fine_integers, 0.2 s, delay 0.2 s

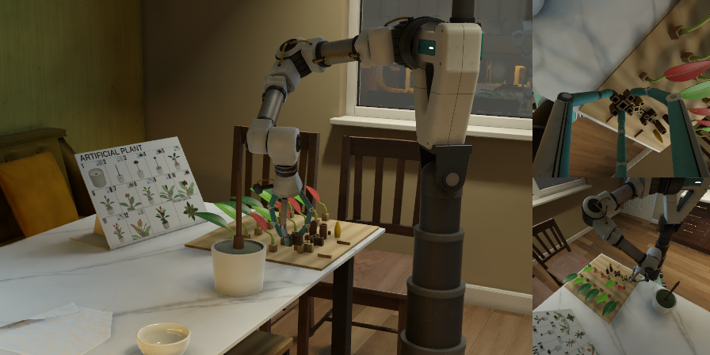R 330 -275 73, -9 -27 -96, -33 -90 28, 41, tips 0 -24 199, 23 13 199, -26 15 199. Base. Camera 656 1736 698, -13 -97 -22, -99 13 1
32994,-27526,7305,28130,-5049,-660,4128,0,-2448,19903,2314,1348,19934,-2557,1541,19907,0,0,0

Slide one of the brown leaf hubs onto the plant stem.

36252,-24421,15861,27934,-6620,-901,2626,0,-1854,19774,1530,941,19736,-1740,966,19698,2,11,-1
